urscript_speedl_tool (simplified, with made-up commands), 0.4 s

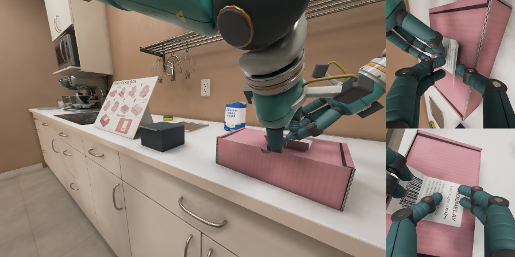R 235 84 325, -51 73 46, 49 -19 85, 26, tips 0 -22 146, 12 20 147, -12 22 147. L 179 71 267, 54 63 56, -43 78 -46, 16, tips 0 17 145, 12 -16 146, -12 -16 147. Base. Head 31 13. Camera 1088, 0 22 97, 100 0 0

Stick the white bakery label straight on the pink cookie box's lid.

right: speedl(in_tool([0.000, 0.000, 0.000, 0.00, 0.00, 0.00]), a=5)
right: rq_move(199)
right: set_thumb([0.000, 0.002, 0.000])
right: set_index([0.000, 0.000, 0.000])
right: set_middle([0.000, -0.004, -0.001])
left: speedl(in_tool([0.001, 0.004, -0.008, 0.00, 0.00, 0.00]), a=5)
left: rq_move(224)
left: set_thumb([0.000, 0.005, 0.003])
left: set_index([0.000, 0.000, 0.000])
left: set_middle([0.000, 0.000, 0.000])
set_base([0.000, 0.000, 0.000])
set_head([0.00, 0.00])
